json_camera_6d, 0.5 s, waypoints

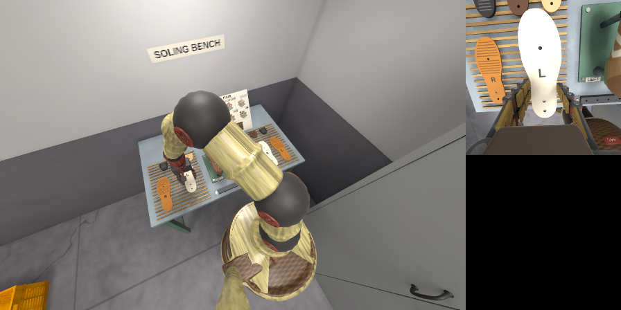R -257 136 899, -1 53 85, 92 -32 21, 57. Base. Camera 956, 0 -53 -85
{"arm": {"position": [-0.257, 0.136, 0.899], "rotation": [-0.382, -0.786, 0.487, 0.924, -0.320, 0.208], "gripper": 0.057}, "base": [0.000, 0.000, 0.000]}

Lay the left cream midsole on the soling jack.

{"arm": {"position": [-0.120, 0.004, 0.882], "rotation": [-0.380, -0.786, 0.487, 0.925, -0.325, 0.198], "gripper": 0.052}, "base": [0.000, 0.000, 0.000]}
